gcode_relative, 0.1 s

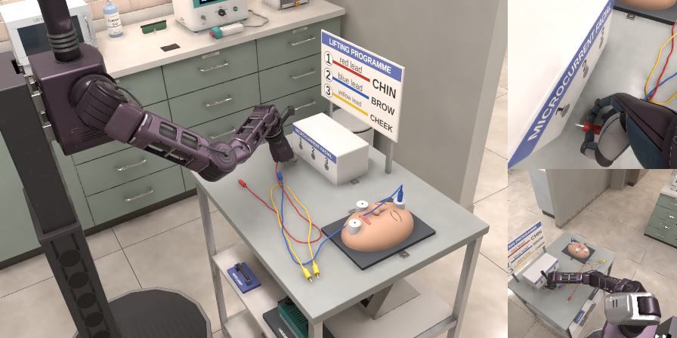R 605 -73 27, 41 59 -70, 0 -76 -65, 3, tips 15 27 90, 20 46 92, 6 38 52, -8 36 47, -18 35 43. Base. Camera -94 -1254 938, 36 74 -57, 87 -48 -8

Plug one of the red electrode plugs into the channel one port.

G91 G1 X0.0 Y0.0 Z0.0 A0.0 B0.0 C0.0 S0.0
